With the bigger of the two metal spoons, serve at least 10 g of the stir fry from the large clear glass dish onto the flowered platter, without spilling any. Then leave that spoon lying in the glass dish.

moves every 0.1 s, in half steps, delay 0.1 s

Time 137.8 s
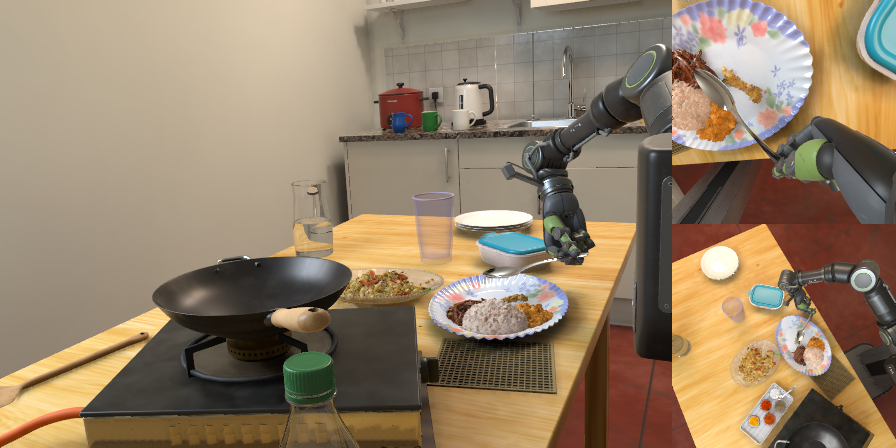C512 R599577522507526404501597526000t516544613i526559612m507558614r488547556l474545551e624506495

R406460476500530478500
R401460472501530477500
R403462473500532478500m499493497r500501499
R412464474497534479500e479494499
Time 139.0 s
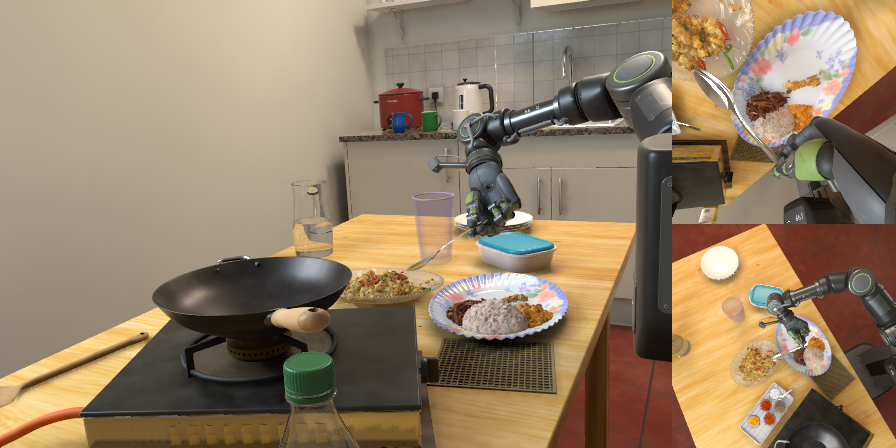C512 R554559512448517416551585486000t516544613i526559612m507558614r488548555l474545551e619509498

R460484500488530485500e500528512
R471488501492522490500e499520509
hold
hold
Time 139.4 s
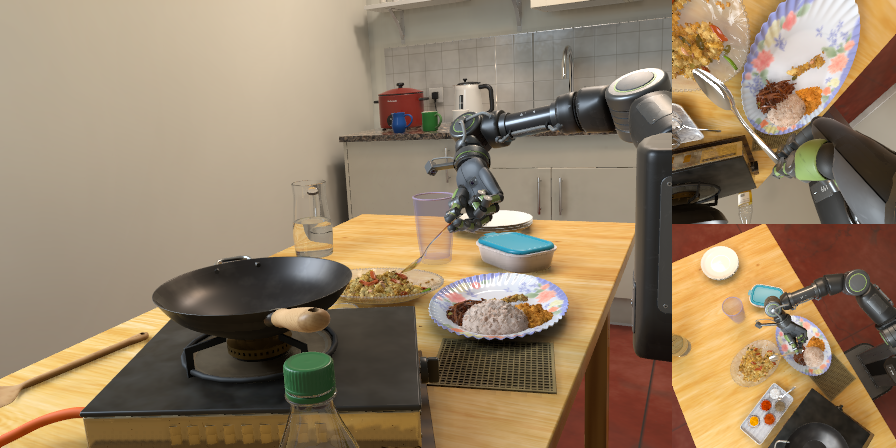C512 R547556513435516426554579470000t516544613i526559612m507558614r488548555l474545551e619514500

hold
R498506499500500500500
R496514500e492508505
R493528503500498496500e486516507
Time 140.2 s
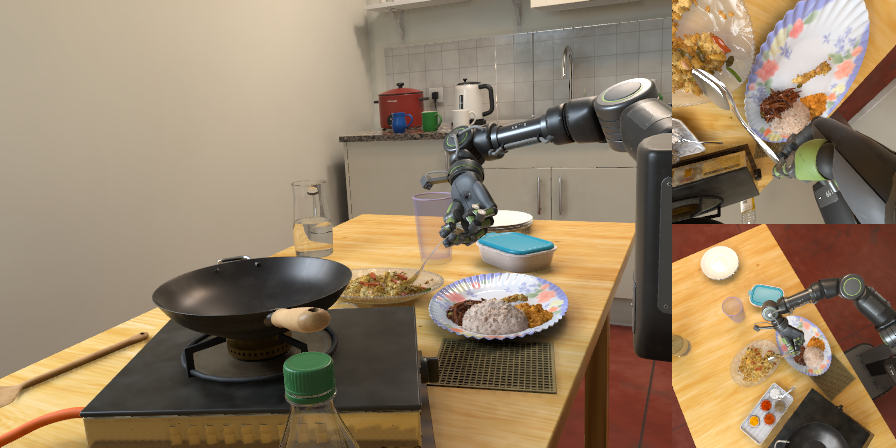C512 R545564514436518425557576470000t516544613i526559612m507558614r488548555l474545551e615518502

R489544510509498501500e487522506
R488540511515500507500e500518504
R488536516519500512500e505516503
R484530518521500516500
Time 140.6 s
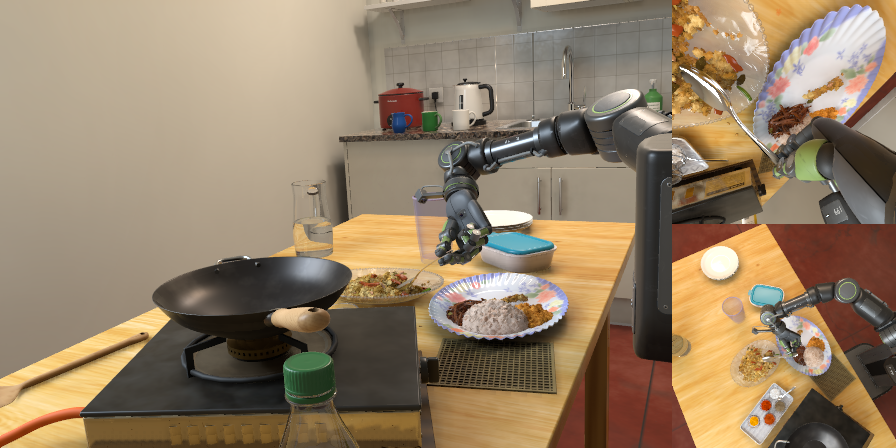C512 R543573517437522426556579476000t515544613i525557612m507559614r488548555l474545551e612522503

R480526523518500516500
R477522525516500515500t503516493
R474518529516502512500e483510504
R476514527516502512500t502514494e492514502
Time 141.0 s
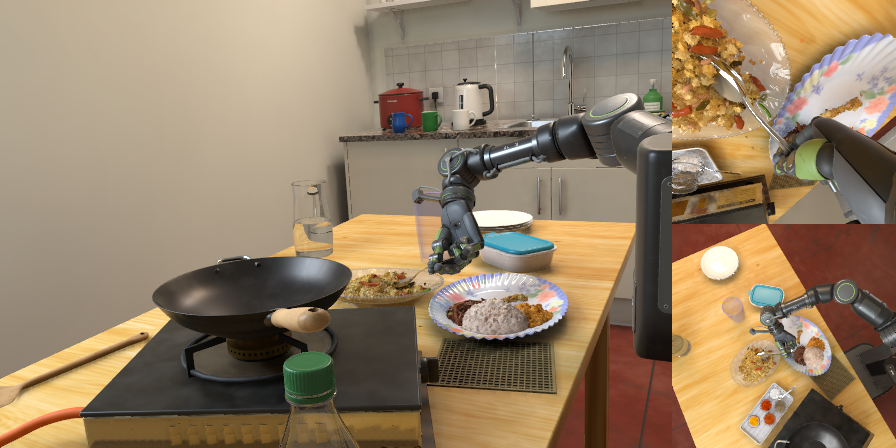C512 R539578521435524428548587485000t516548612i525556611m507556613r488548555l474545551e611523504

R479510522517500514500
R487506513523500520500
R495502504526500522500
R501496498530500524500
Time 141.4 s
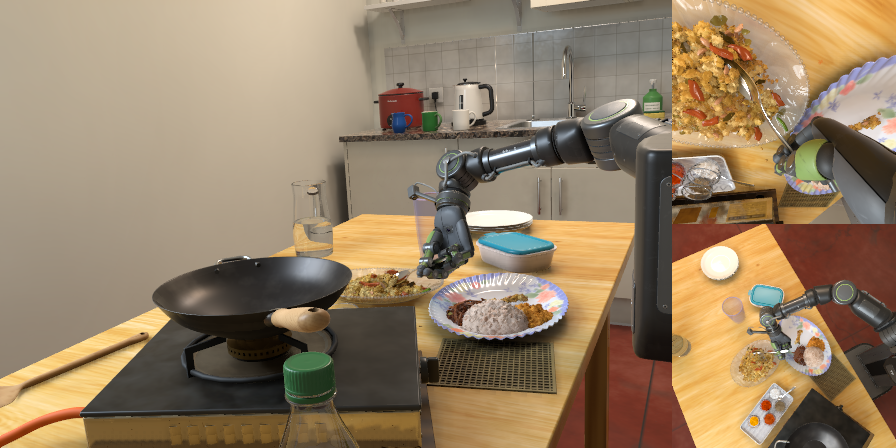C512 R535580525432526431538592496000t516548612i525556611m507556613r488548555l474545551e611525504

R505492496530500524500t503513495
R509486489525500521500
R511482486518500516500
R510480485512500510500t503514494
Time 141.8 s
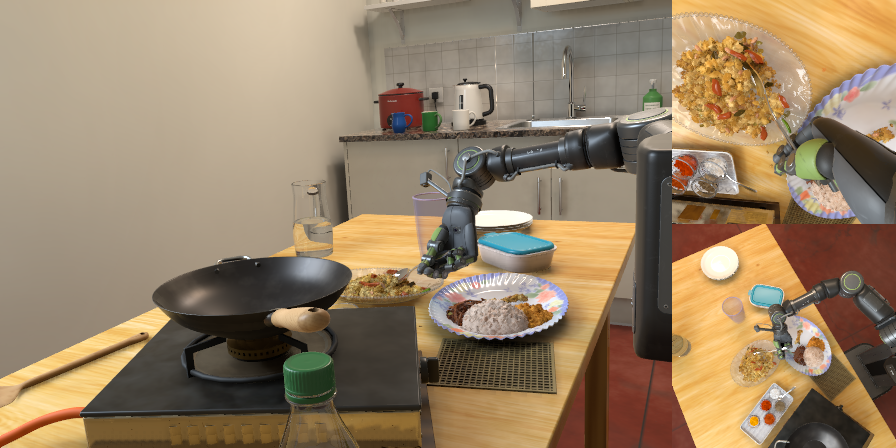C512 R536579525428527436524596513000t516548612i525556611m507556613r488548555l474545551e624528502

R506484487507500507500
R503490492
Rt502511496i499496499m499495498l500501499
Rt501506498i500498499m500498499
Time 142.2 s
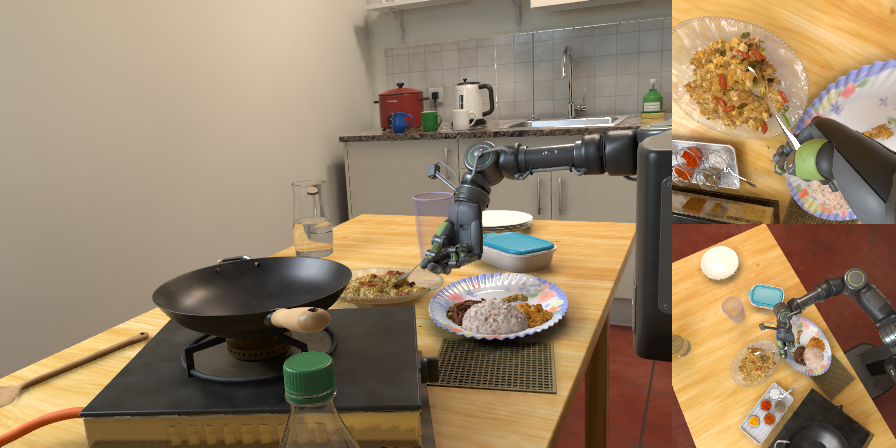C512 R537576523427527437520596517000t516549612i525556611m507556613r488548555l474545551e630533501

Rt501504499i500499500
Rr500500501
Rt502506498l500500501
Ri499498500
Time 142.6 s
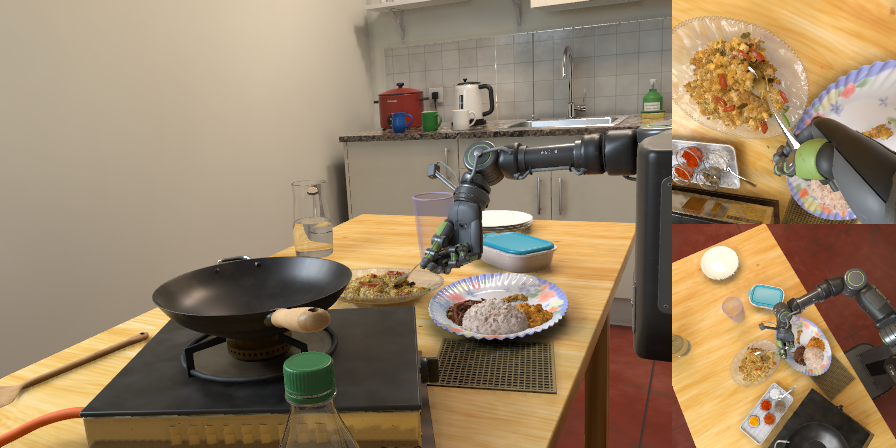C512 R537576523427527437520596517000t516547612i526556611m507557613r488548555l474546550e630533501

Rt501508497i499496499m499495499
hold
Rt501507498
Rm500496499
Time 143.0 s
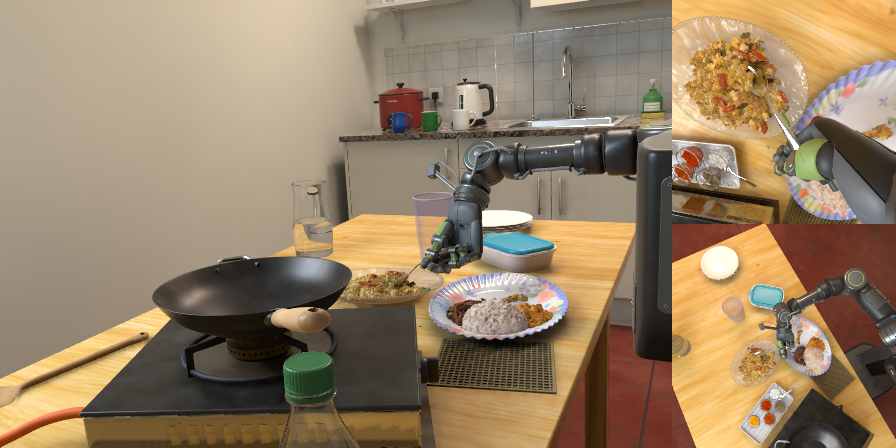C512 R537576523427527437520596517000t516548612i525556611m506556614r488548556l474546551e630532501

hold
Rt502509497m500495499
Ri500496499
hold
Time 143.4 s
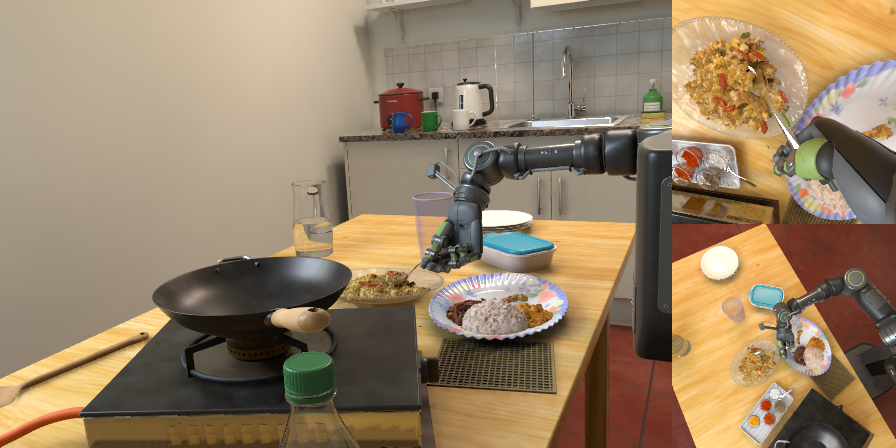C512 R537576523427527437520596517000t516547612i525556611m507555615r488548556l474546551e630532501

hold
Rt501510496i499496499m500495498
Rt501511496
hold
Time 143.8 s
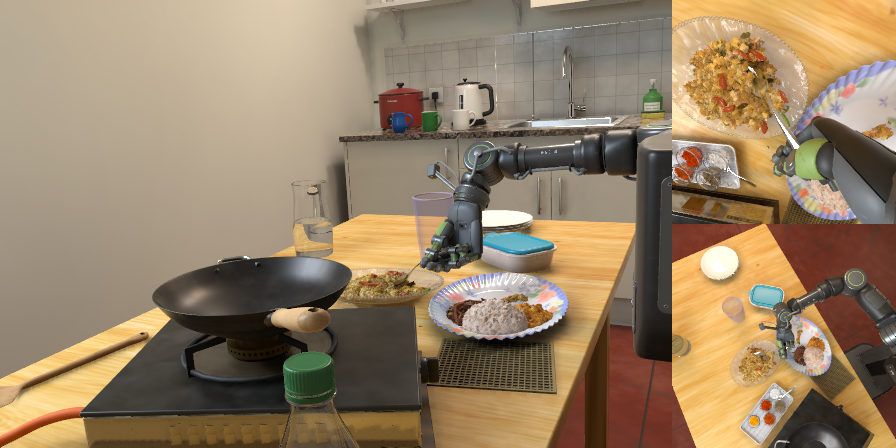C512 R537576523427527437520596517000t516547612i526555611m507554615r488548556l474546551e630532501

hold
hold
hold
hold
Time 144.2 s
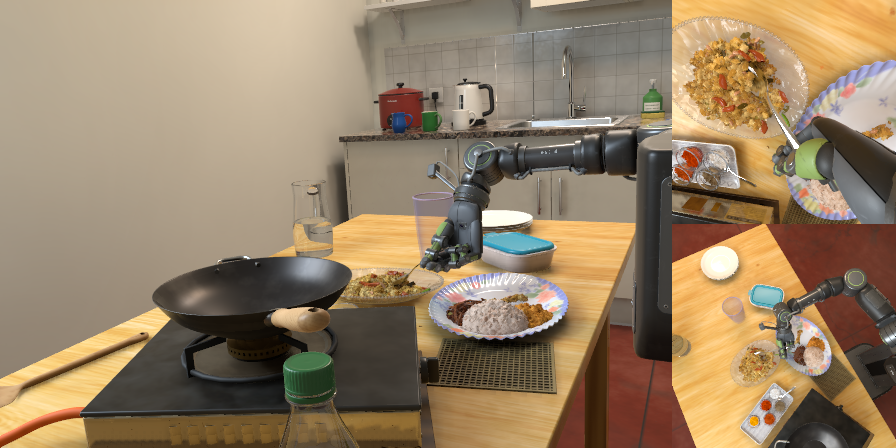C512 R537576523427527437520596517000t516547612i526555611m507555615r488548556l474546551e630532501

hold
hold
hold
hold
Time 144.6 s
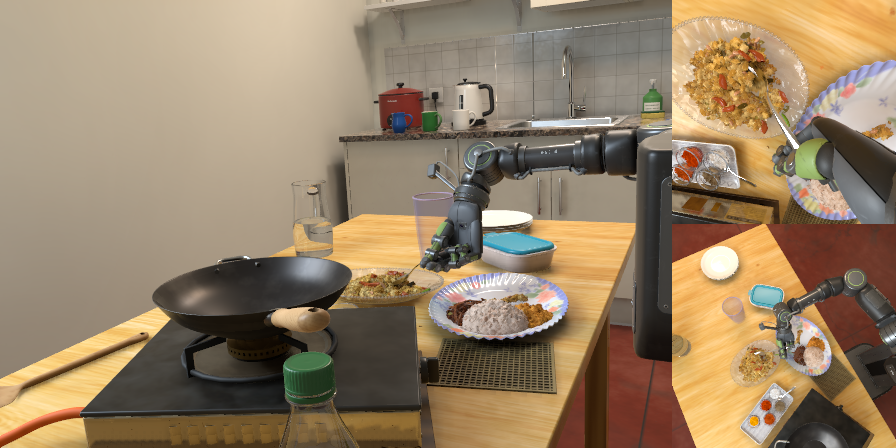C512 R537576523427527437520596517000t516547612i526555611m507555615r488548556l474546551e630532501

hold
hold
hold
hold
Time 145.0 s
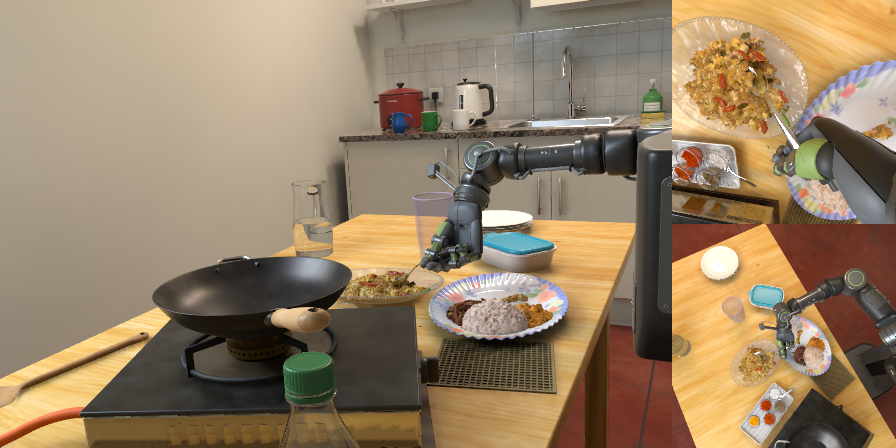C512 R537576523427527437520596517000t516547612i526555611m507555615r488548556l474546551e630532501

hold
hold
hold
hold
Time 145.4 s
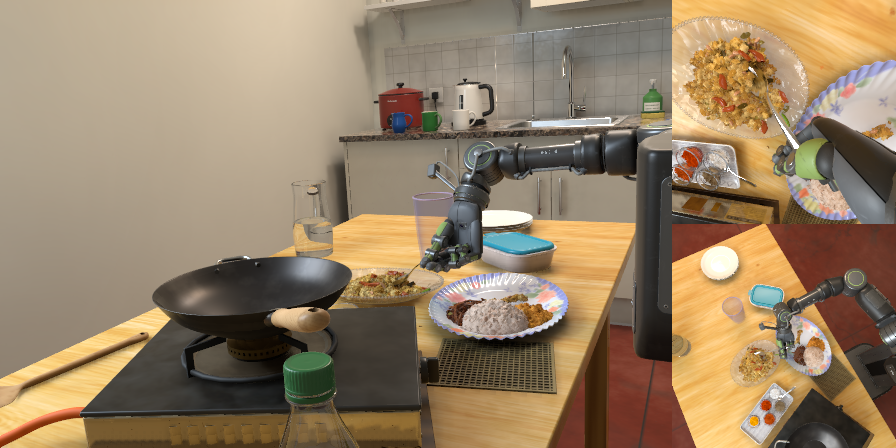C512 R537576523427527437520596517000t516547612i526555611m507555615r488548556l474546551e630532501

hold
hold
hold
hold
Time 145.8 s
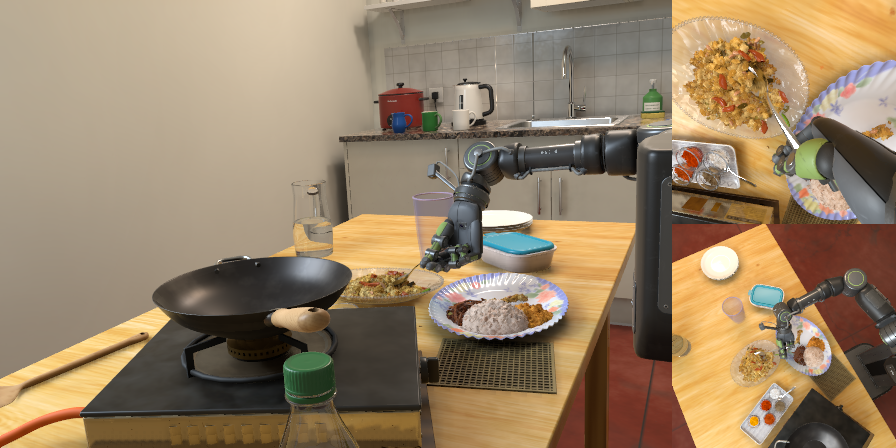C512 R537576523427527437520596517000t516547612i526555611m507555615r488548556l474546551e630532501

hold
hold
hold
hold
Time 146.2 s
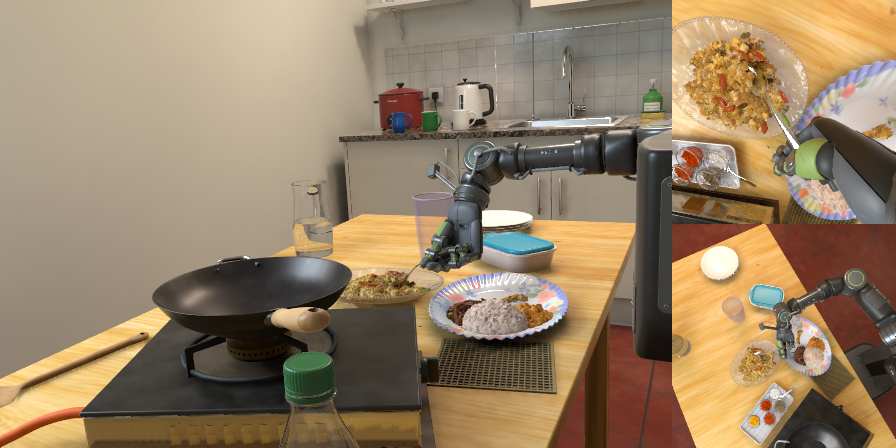C512 R537576523427527437520596517000t516547612i526555611m507555615r488548556l474546551e630532501

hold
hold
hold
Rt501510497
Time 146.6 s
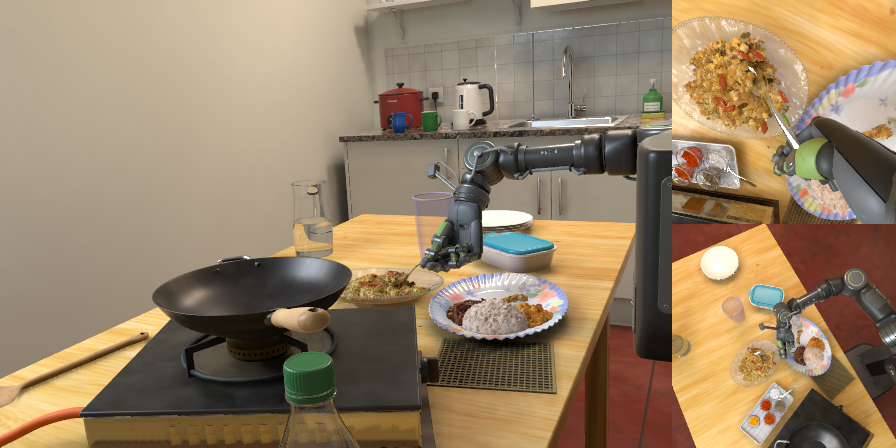C512 R537576523427527437520596517000t516547612i526555611m507555615r488548556l474546551e630532501

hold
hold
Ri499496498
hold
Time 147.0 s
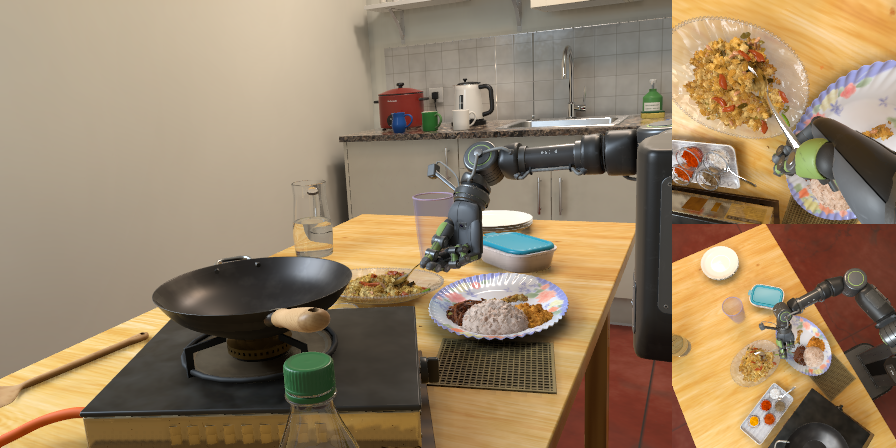C512 R537576523427527437520596517000t516547612i526555611m507555615r488548556l474546551e630532501

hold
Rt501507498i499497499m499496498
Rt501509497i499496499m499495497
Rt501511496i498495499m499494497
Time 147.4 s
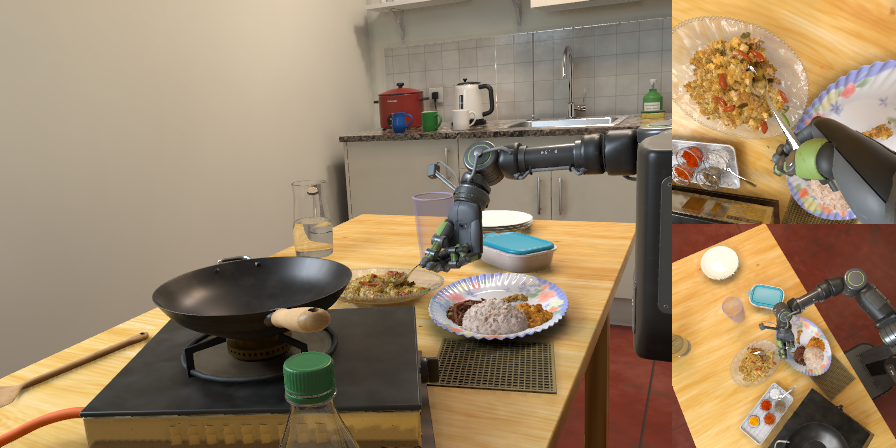C512 R537576523427527437520596517000t516547612i526555611m507554615r488548556l474546551e630532501

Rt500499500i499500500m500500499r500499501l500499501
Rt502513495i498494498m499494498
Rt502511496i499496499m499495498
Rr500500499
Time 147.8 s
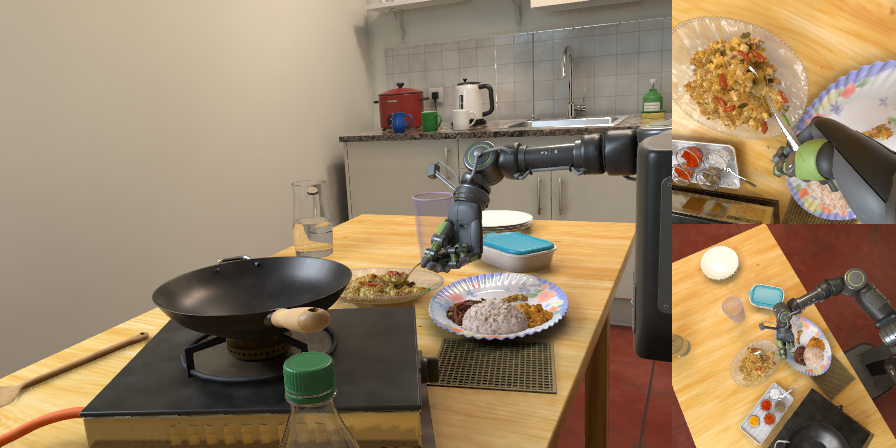C512 R537576523427527437520596517000t516546612i525554611m507554614r488547557l474545552e630532501

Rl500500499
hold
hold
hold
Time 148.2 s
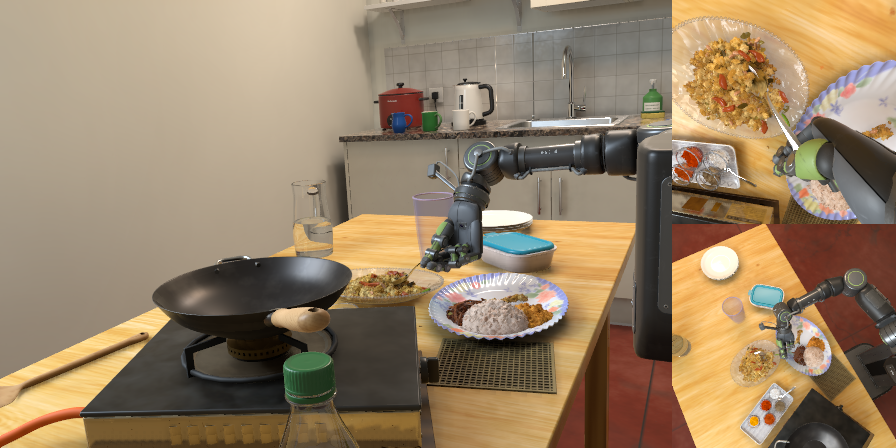C512 R537576523427527437520596517000t516547612i525554611m506554614r488548556l474545551e630532501

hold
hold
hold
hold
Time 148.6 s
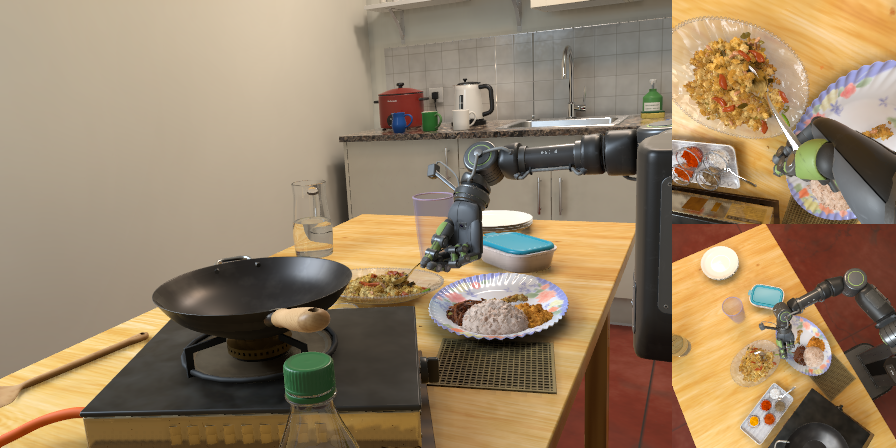C512 R537576523427527437520596517000t516547612i525554611m506554614r488548555l474545551e630532501

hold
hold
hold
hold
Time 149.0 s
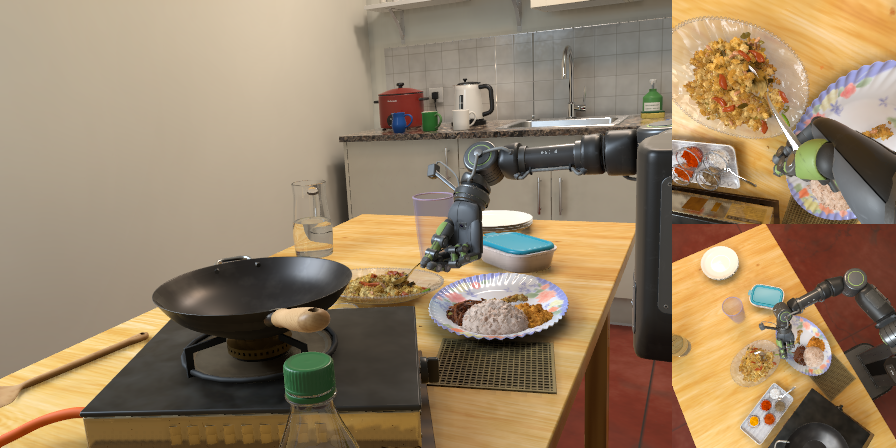C512 R537576523427527437520596517000t516547612i525554611m506554614r488548555l474545551e630532501

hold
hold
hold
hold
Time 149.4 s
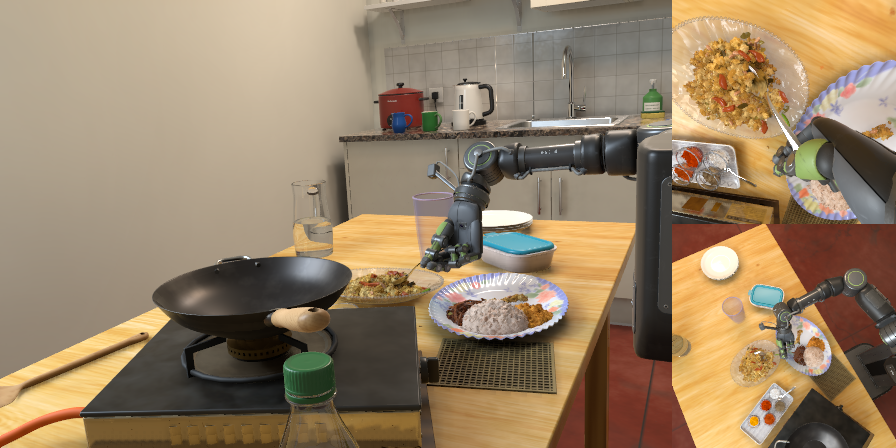C512 R537576523427527437520596517000t516547612i525554611m506554614r488548555l474545551e630532501

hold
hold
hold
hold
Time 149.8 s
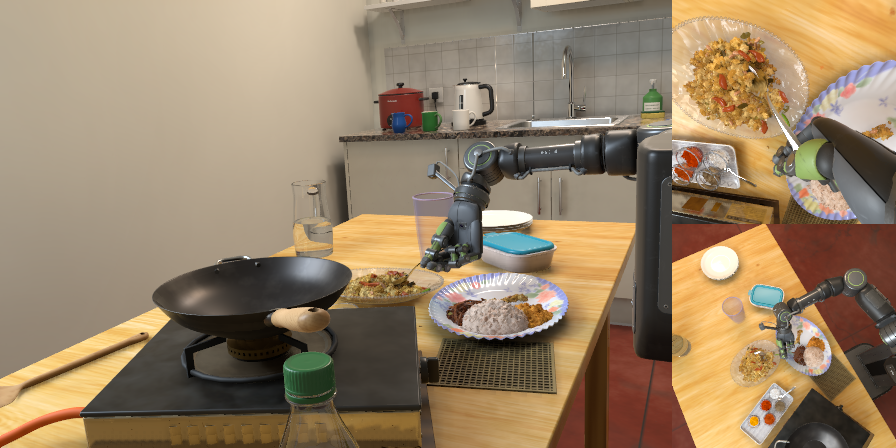C512 R537576523427527437520596517000t516547612i525554611m506554614r488548555l474545551e630532501

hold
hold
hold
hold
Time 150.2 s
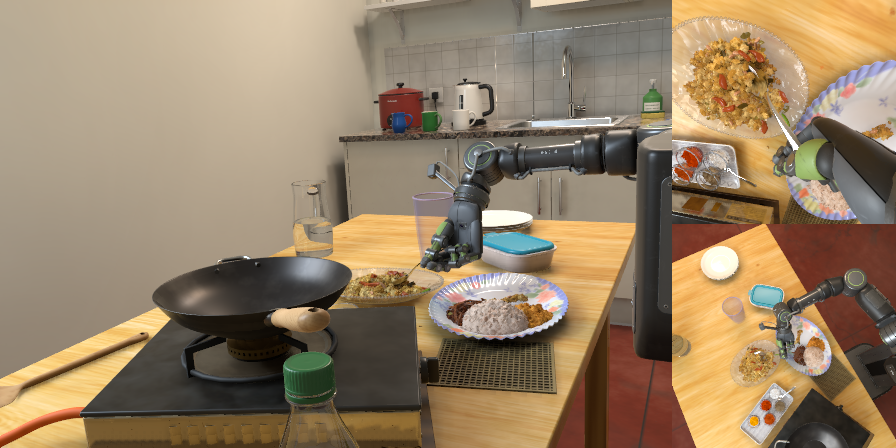C512 R537576523427527437520596517000t516547612i525554611m506554614r488548555l474545551e630532501

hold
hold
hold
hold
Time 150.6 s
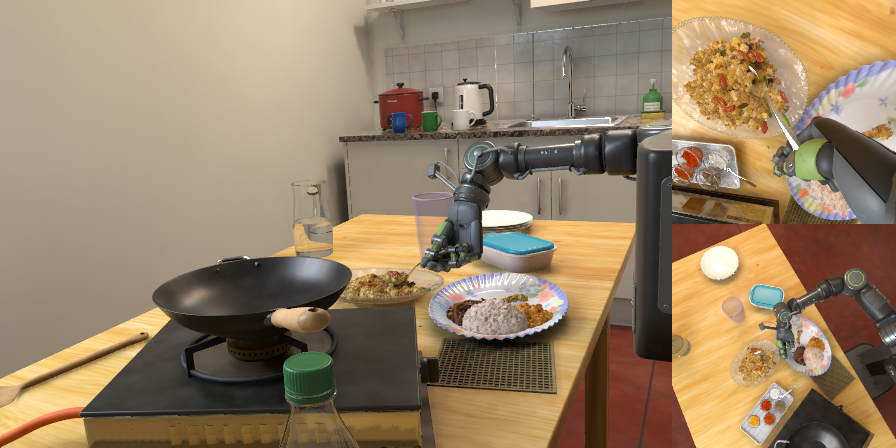C512 R537576523427527437520596517000t516547612i525554611m506554614r488548555l474545551e630532501

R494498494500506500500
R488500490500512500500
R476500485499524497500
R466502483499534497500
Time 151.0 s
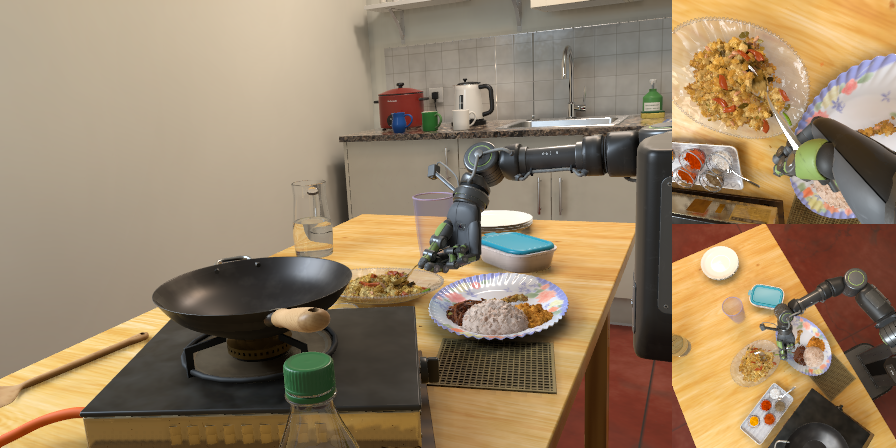C512 R536576522425526440521596516000t516547612i525554611m506554614r488548555l474545551e631533501

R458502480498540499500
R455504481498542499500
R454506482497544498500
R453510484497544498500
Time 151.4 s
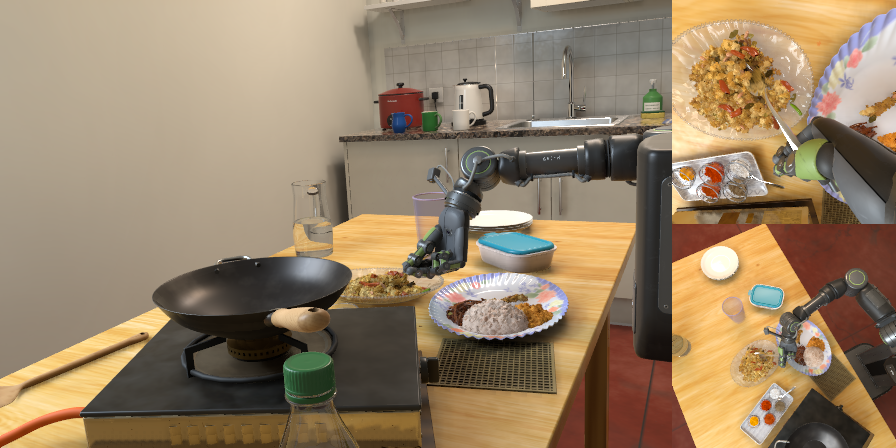C512 R528577520412527462526596509000t516547612i525554611m506554614r488548555l474545551e632534500

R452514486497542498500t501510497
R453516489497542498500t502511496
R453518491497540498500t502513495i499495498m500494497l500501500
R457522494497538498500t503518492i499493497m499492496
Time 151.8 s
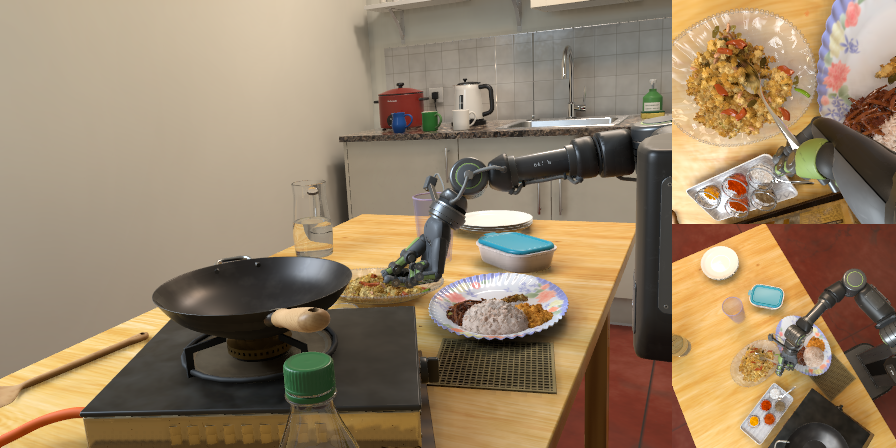C512 R519580518405528484528596500000t516546612i525554611m506554614r488548555l474545551e628531501

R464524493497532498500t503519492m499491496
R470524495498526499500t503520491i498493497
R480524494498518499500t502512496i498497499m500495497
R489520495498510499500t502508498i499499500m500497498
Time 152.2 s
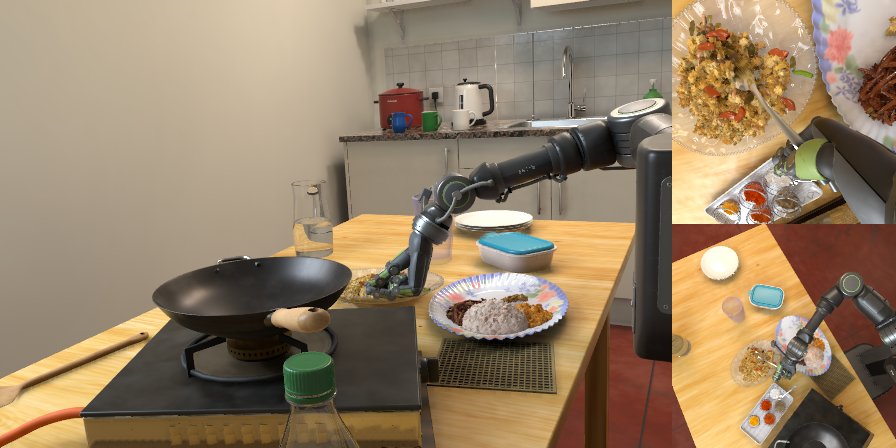C512 R511585518404529505528596492000t516547612i526553610m506553614r488548555l474546551e620525503

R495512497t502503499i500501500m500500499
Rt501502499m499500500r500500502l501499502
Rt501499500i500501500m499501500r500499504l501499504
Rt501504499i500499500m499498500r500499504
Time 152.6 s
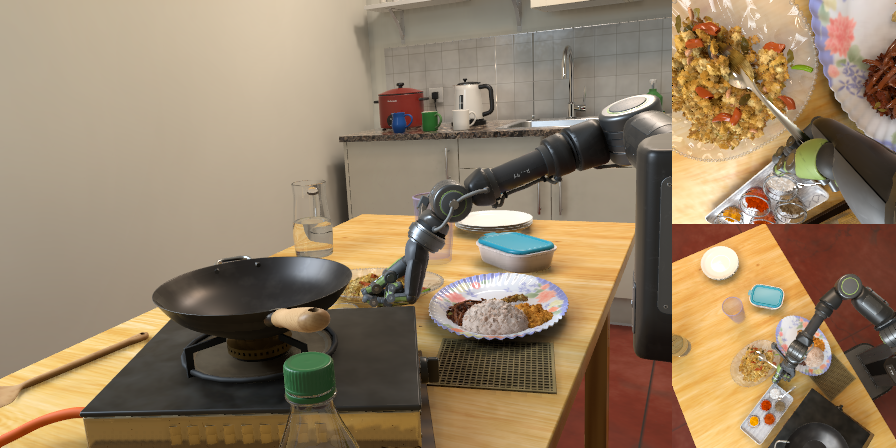C512 R510587517405529508529595490000t516546613i526554611m506555614r488547556l474545552e617524503

Rt501504498
Rm500498499
Rl500500499
hold
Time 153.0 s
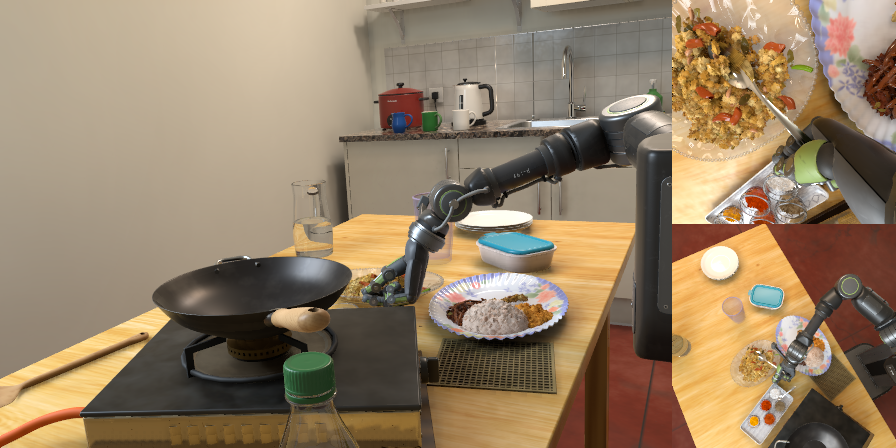C512 R510587517405529508529595490000t516546612i526555611m505554614r488547560l475545555e617524503

Rr500500499
hold
hold
Rm501498500
